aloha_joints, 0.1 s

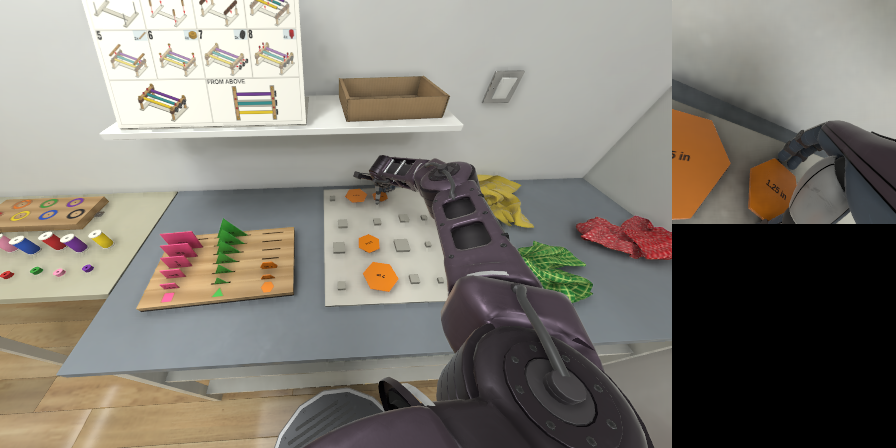R joints 83 45 -118 44 -110 44 -108, 610 -485 25, 1 -2 -100, 61 -79 2, 60, tips 13 3 105, 20 76 105, 6 75 105, -8 34 55, -18 34 49. Torso joints 636. Base. Head -28 47. Camera 122 -40 557, 60 -32 -73, -47 -88 0
[1.455, 0.794, -2.058, 0.776, -1.919, 0.771, -1.877, 0.74, 0.013, 0.003, 0.105, 0.020, 0.076, 0.105, 0.006, 0.075, 0.105, -0.008, 0.034, 0.055, -0.018, 0.034, 0.049, 0.636, 0.000, 0.000, 0.000, -0.489, 0.819]

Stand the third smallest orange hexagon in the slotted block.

[1.454, 0.795, -2.058, 0.777, -1.921, 0.770, -1.875, 0.72, 0.013, 0.005, 0.105, 0.020, 0.074, 0.105, 0.006, 0.073, 0.105, -0.009, 0.034, 0.055, -0.018, 0.033, 0.049, 0.636, 0.000, 0.000, 0.000, -0.491, 0.819]
